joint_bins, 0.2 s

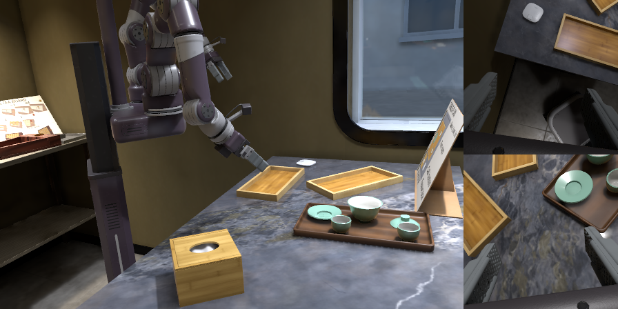R joints 85 31 29 113 73 47 23, 239 -456 215, 68 17 -71, 9 -98 -15, 94. L joints 17 -5 17 121 47 38 85, 411 189 407, 40 -35 -85, -67 -74 -2, 94. Torso joints 776. Base. Camera -165 -1378 503, 34 91 -26, 93 -37 -8

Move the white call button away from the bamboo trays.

128 128 128 128 128 128 128 255 126 126 127 128 131 131 130 255 128 128 128 128
